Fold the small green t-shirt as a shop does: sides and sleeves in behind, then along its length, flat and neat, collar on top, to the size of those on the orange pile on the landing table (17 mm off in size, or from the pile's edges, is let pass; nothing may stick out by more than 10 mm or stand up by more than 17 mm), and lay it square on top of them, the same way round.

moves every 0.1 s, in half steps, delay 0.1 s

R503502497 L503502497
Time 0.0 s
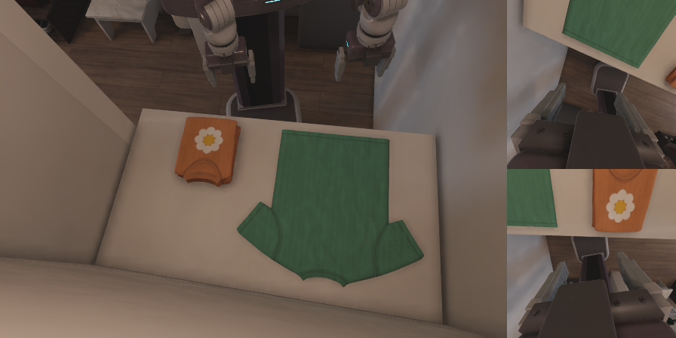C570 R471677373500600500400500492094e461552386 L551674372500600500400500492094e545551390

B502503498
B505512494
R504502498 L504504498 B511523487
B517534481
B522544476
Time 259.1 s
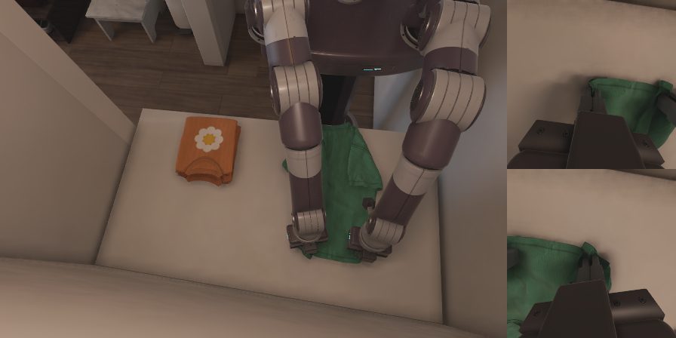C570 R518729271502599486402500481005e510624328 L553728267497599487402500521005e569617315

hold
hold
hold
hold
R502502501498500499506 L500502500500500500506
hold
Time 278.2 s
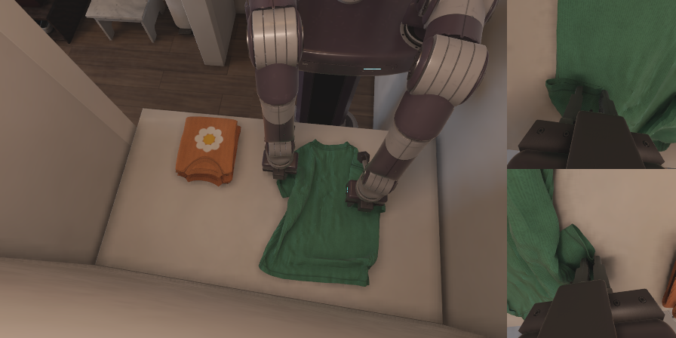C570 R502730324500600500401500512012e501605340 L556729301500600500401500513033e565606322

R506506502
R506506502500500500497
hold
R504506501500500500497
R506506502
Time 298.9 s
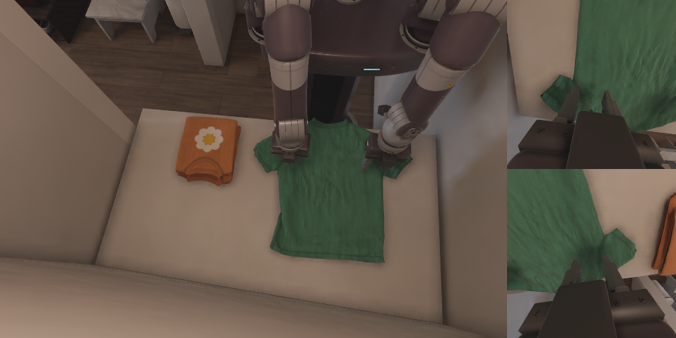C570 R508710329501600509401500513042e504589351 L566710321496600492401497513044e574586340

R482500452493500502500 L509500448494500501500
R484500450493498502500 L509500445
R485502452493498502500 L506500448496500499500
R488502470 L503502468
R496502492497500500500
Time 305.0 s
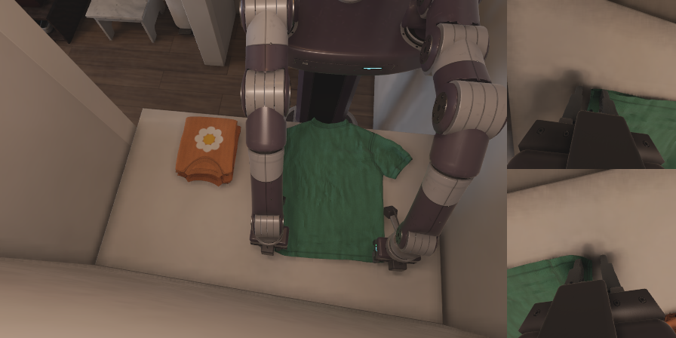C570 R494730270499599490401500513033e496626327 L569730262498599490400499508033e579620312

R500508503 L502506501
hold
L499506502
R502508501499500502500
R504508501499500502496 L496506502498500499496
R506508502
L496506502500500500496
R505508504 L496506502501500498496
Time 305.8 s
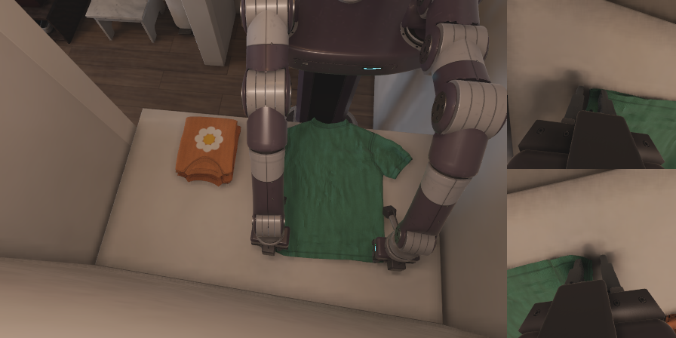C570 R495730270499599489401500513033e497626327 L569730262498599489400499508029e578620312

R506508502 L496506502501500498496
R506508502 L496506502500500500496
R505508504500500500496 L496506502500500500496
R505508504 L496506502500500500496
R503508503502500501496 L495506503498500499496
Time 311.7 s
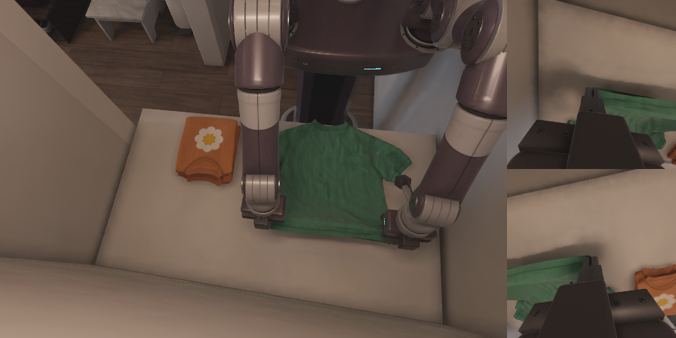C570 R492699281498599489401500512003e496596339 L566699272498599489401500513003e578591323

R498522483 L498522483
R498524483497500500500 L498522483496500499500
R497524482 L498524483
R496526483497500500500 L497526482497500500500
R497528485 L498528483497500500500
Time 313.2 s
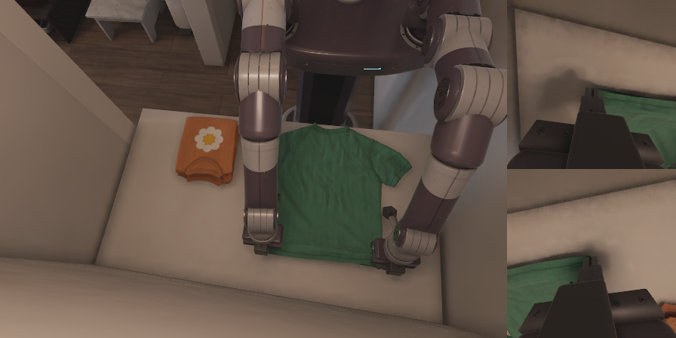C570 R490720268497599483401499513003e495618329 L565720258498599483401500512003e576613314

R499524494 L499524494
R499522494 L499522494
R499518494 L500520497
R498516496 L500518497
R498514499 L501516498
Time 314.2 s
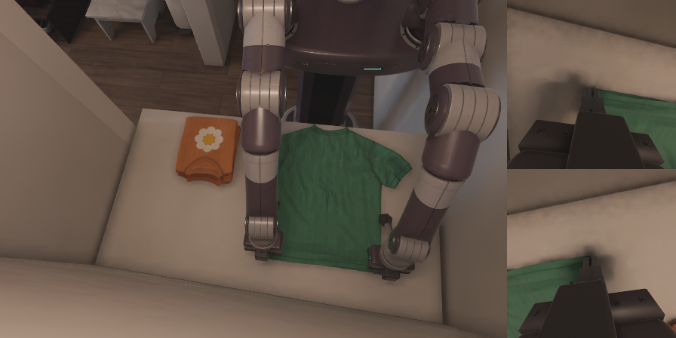C570 R490729265497598483401499513003e494626327 L564728255498599483401500512003e576622312

R500490503 L499492502
R502488501 L497488503
R503486503 L497486503500502500500
R505484504 L496486502
R506484502 L495486503
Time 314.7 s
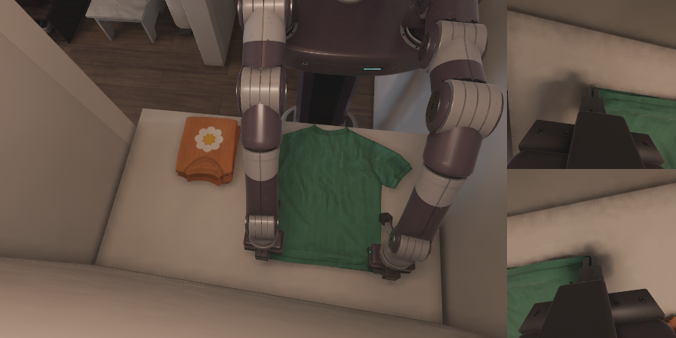C570 R491725265497598483401499513003e495624327 L564725256498599483401500513003e576620313

R506486502 L493484502
R507484501501500498500 L493484502
R509484502501500496500 L492484504500500503500
R510482500498500493500 L489482504499500507500
R511480499498500493500 L487480503501500508500
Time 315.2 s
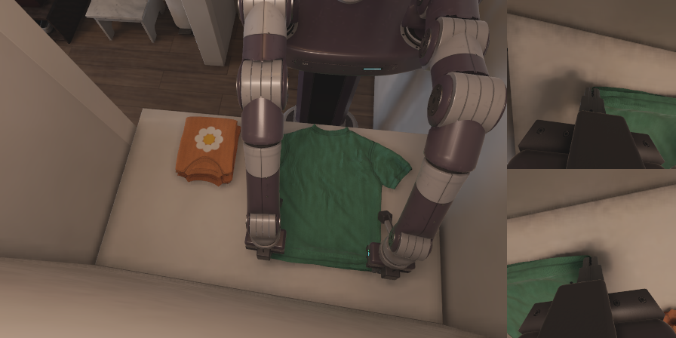C570 R492721265499599483401501513003e495620328 L562721256496598483401498513002e575616313

R514480499499500492500 L486480504501500508500
R516482500499500492500 L485484503501500508500
R516484500499500492500 L482484503501500508500
R518486500499500492500 L482486503501500508500
R520486498498500490500 L481490505502500510500
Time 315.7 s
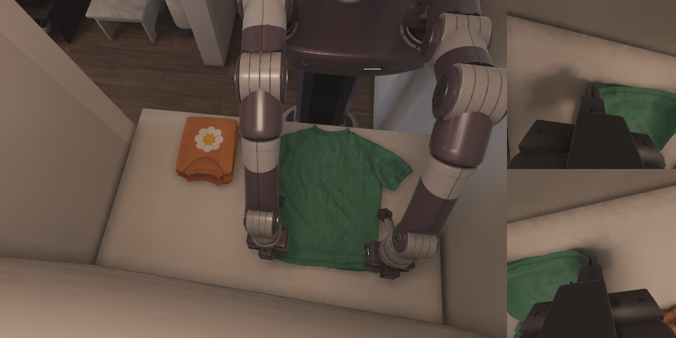C570 R497716265507598482401510513003e495616329 L557716256488598484401490513002e576612314

R521490499499500489500 L481492505501500511500
R521492499499498489500 L479492504500502513500
R523494498497498487500 L478492505503502513500
R523494498497500487500 L478494505503500513500
R523496498497500487500 L478498505500500513500
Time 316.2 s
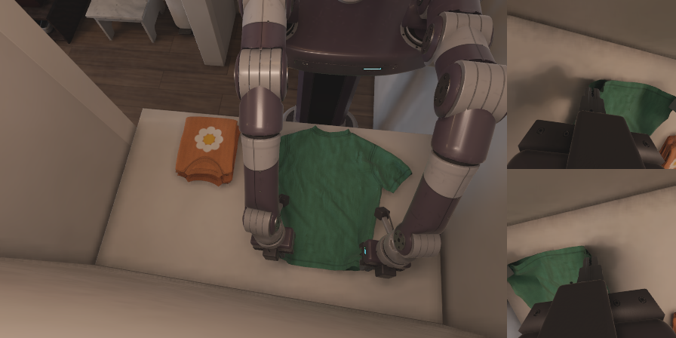C570 R502714264516597480403519512003e495615329 L552714257479597485403481513002e576611315

R524500499499500486500 L478500505500500513500
R523504501499500486500 L476502504503500513500
R523506501499500489500 L477506502503500513500
R521508499499500489500 L478510505501500511500
R523510498497500487500 L481510505500500513500
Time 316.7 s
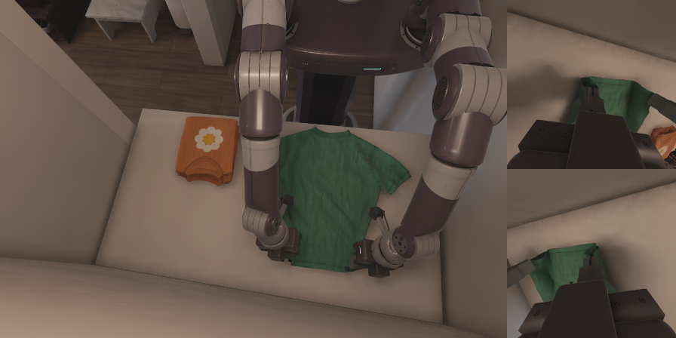C570 R508714263527594479405530512003e495616329 L546714258468594487405470512002e576612314

R521510499497500487500 L481510505500500513500
R518510500499500489500 L482512503501500511500
R518514500498500490500 L482514503502500510500
R518516500499500492500 L483514504501500508500
R517516501499500492500 L483514504501500508500
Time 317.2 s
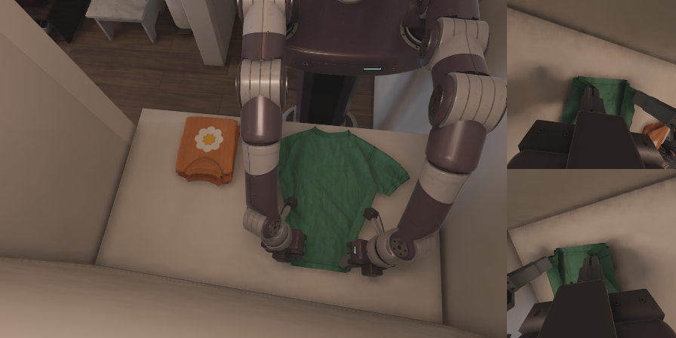C570 R514717262536591478409539512003e495621329 L541717259459591488409461512002e576616313

R516516500499500492500 L485516506501500508500
R513516500498500493500 L486518504499500507500
R513516500498500493500 L487516503499500507500
R511514499 L490516502
R510514500500500497500 L492514504500500503500
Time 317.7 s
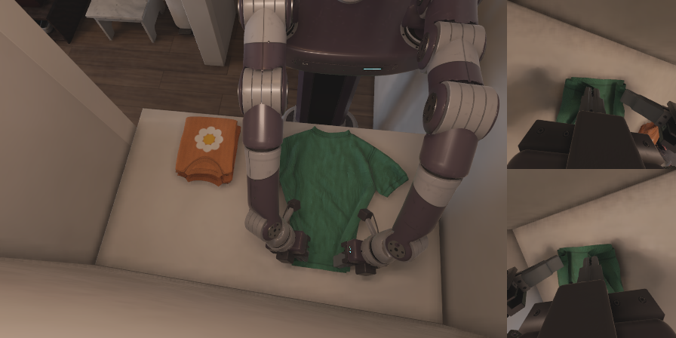C570 R518721262542588477412545511003e495626328 L537721259454588488412455512002e575621313

R509514502 L492514504
R507512501498500499500 L493512502500500503500
R507512501498500499500 L493510502
R506512502 L496510502
hold
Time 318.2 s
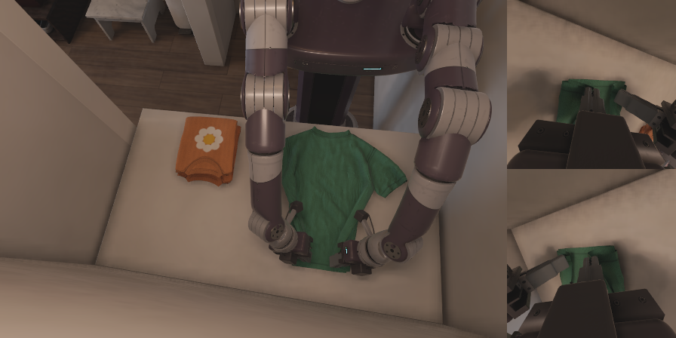C570 R520725262543587477412546511003e496630328 L535725259452587489412453512002e574625312

L499502502
hold
hold
R503502503 L499502504
R505504504500500500511 L498504506500500500511
R505500504 L495502506
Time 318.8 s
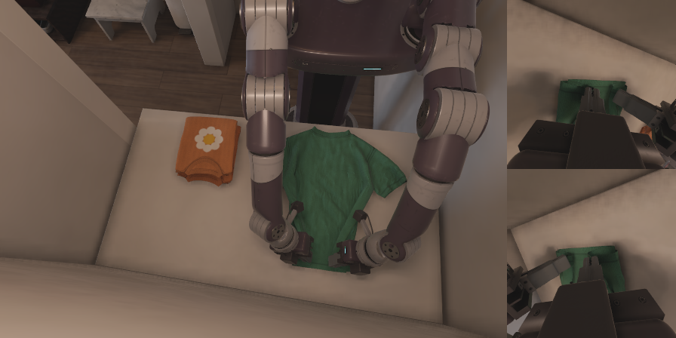C570 R520725262543587477412546511004e496630328 L534725260452587489412453512002e574625312

R505496504500500500510 L496496505500500500513
R503492503 L499492504
R500488503 L500488503
R495478503 L506478499
R489470504500500500510 L513468500500500500510
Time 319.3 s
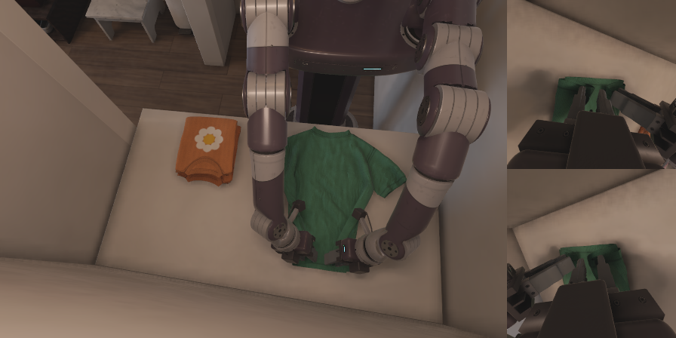C570 R521723262543587477412546511024e497628328 L534723260452587489412453512024e574623313

R485470509502500501500 L516470505500500497500
R486476514503500505500 L515476510501502493500
R485476519504498508500 L515478513502502491500
R484476520504498511500 L519476515503500490500
R479474522505498512500 L523474516502500488500
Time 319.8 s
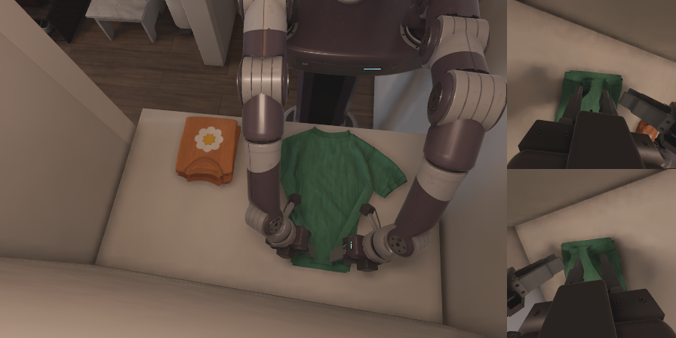C570 R517715265540589479410542511034e496620330 L538716262456589489410458512034e575615314

R478474526505498512500 L525474520502502488500
R476476529505498512500 L528476523501502486500
R473482532507498514500 L531480525503502484500
R471486536508500512500 L532486527504502485500
R468490539507500511500 L534490531505502488500
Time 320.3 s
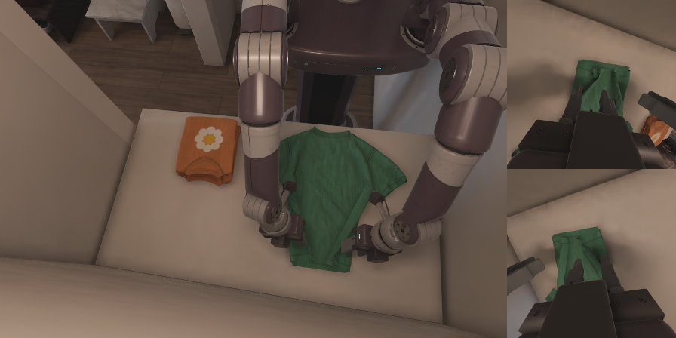C570 R510709272529594484406531512034e495609333 L546709267468594491406469512034e576605317

R467492543507498511500 L539492534505502488500
R465494546507498511500 L541492536505500488500
R462494549508500512500 L542492537505500488500
R463494552508500512500 L544494541506502487500
R464496553510498510500 L545496542506502487500
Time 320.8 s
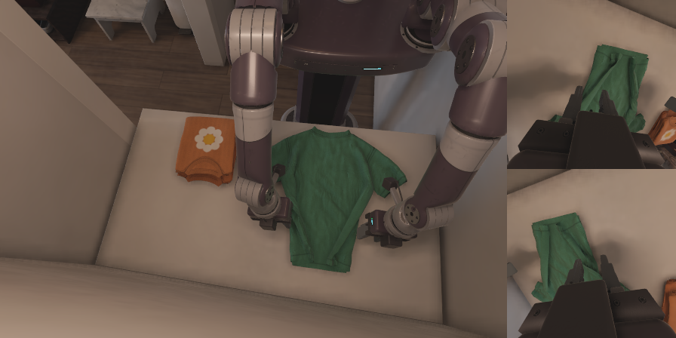C570 R501707284520597490403521513034e493601337 L556707276477597495403478512034e578597320

R463498555510498510500 L544496544506500487500
R464498556508498512500 L543496545503500487500
R467498556507498511500 L543498545503502487500
R470498556507500511500 L542500547506502487500
R473500555508500509500 L540500546506500489500
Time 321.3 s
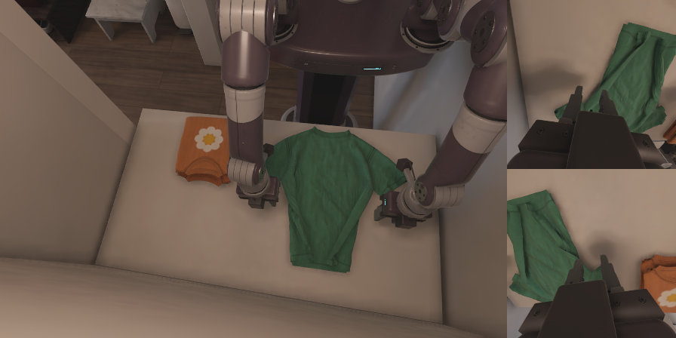C570 R491706298511599497401511513034e491595342 L568706288489599499401489513034e581590323

R476502555509498508500 L536502545505500491500
R478504555508500506500 L533504545506500492500
R480506553506500505500 L533506545507500495500
R483506553506500502500 L531506544507500495500
R484506551506500502500 L527506543505500494500
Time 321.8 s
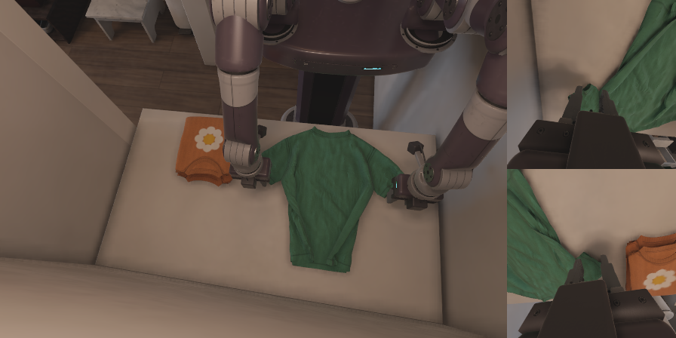C570 R485706312505600503401505513034e489591347 L577706299495600504401495513034e584586325

R485510550506500502500 L527508540504502495500
R488508547506500502500 L525508539505502497500
R490508544506500502500 L522510536505500497500
R490508541505500504500 L519510534504500495500
R492508538505500504500 L517508532503500497500
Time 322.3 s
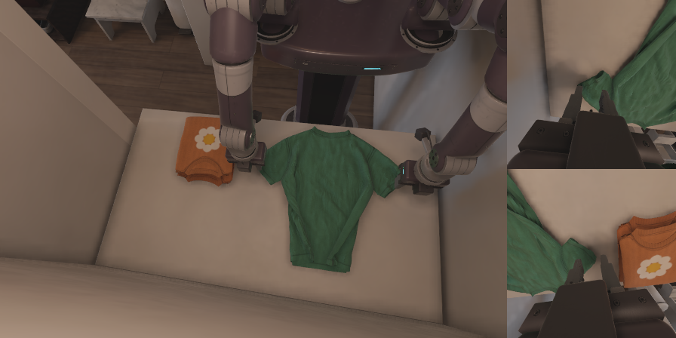C570 R482708325504600508401503513034e487589350 L584708309499600508401498513034e587585325

R495508532 L516506528503500497500
R497508529504500501500 L512506523503500497500
R498504519 L507506514
hold
L500502503
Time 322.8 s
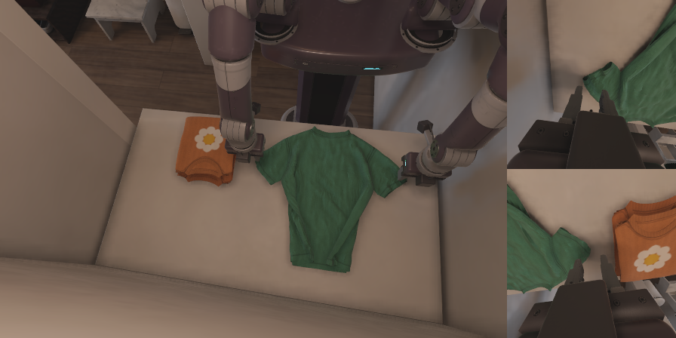C570 R481709331502599511401501513034e486588352 L587709315501599510401500513034e588585325

R500502500
R500502500500498500500
R501502498500494500500 L500502500500506500500
R504504498498490499500 L500502500500512500500
R507508495497484500500 L500504500499516502500
R507510495497482500500 L501508498499520502500
R508512494498480499500 L501512498500522503500
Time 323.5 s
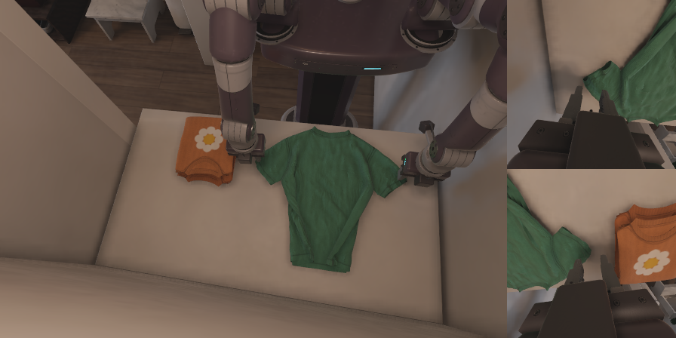C570 R481710330502599510400501506034e486589351 L587710315502600510402500520034e588585325

R508514494498478499500 L500512497500524503500
R506516492498476499500 L498516499497526503500
R508520494497474497500 L498520499497528503500
R508524494497474497500 L498522499499528502500
R507526495497474497500 L498524499499528502500
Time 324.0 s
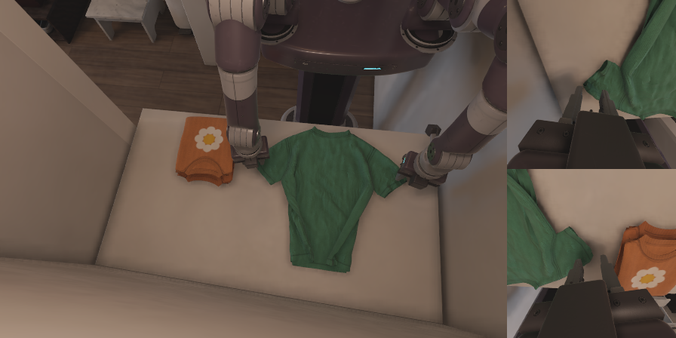C570 R483714328501600509401502484034e488592349 L587713314501600509410497543034e588589323

R507526495498474499500 L498526499497528503500
R507526495497476500500 L498528499497526503500
R505526497496476499500 L500528500499526502500
R504528498498476499500 L499528502500526503500
R504528498500478497500 L497528500500524503500
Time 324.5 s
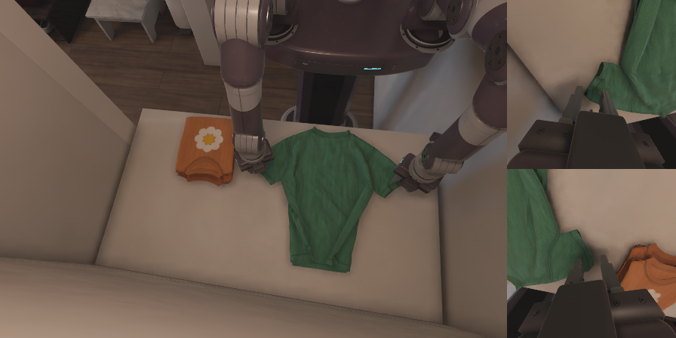C570 R485721327500600507408503462034e488598345 L586720313501600508423496564034e587595319

R504530498498482499500 L497530500499520502500
R503528500498484499500 L497528500499516502500
R503522500500486500500 L499522502499514502500
R502512501 L500514503500508500500
hold
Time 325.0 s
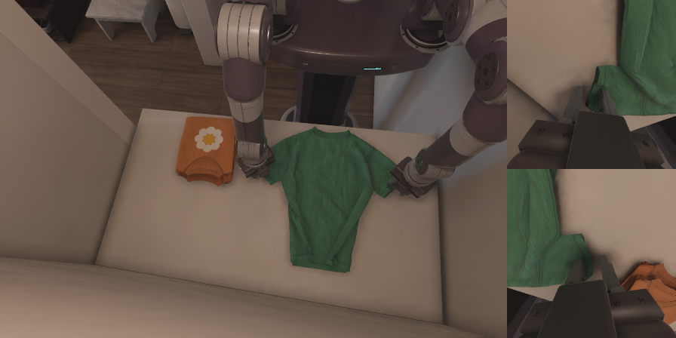C570 R486728326501600507416504446034e489604342 L586727313501600507436495577034e587601316

R500502503
hold
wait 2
R502502501 L500502500
R500504503 L500504500
R499506502 L500506503
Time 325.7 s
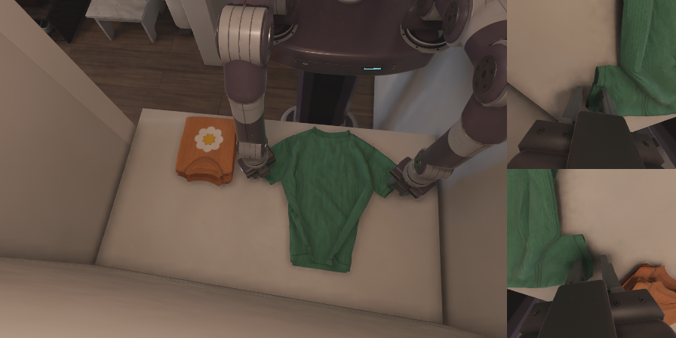C570 R486728326500600507416504446034e489604342 L586728313501600507437495578034e587602316

R499508502 L500506503
R502506501 L500506503
R502506501 L500506503
R502506501 L500506503
R499506502 L500506500
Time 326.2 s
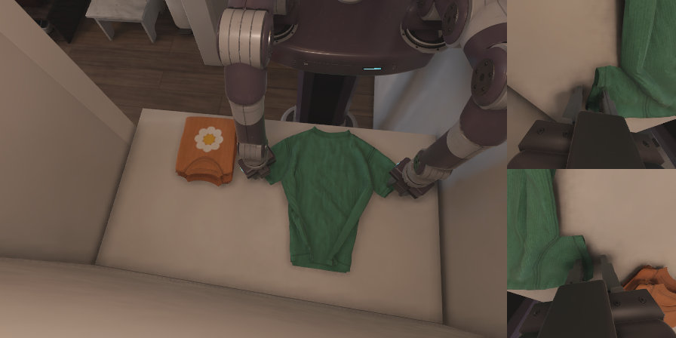C570 R486730326500600507416504446034e489606341 L586729313501600508437495578034e587603316

R499506502 L500506500
R500506503
R500506503 L500506503
hold
hold
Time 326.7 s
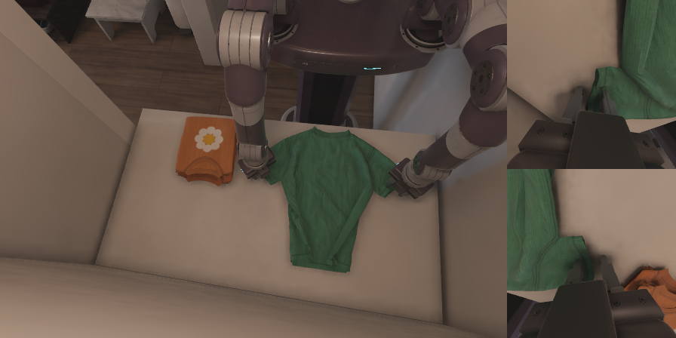C570 R486730326501600507416504446034e488606341 L586730313501600507437495578034e587604315

hold
R502506504
R503506505500500500496 L497504503500500500496
R503506505 L496504505
R503506505500500500496 L498504506500500500496
R503506505500500500496 L498504506
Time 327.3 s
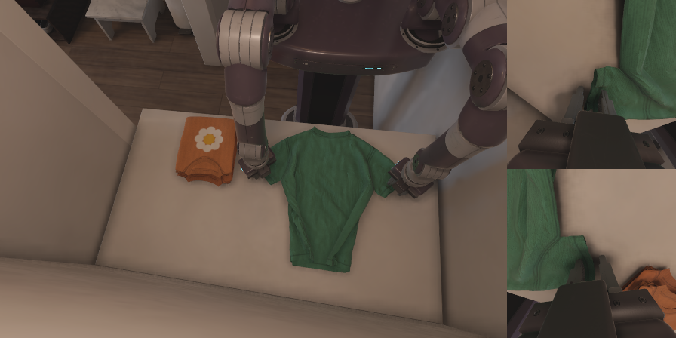C570 R486730326501600506416504446029e489606341 L586730313501600507437495578030e586604315

R503506505502500501496 L496506505501500498496
R505506507502498501496 L495504506
R505506504500500500496 L496504505500500500496
R503506505500500500500 L496506505
R503506505499500502496 L496506505500500500496
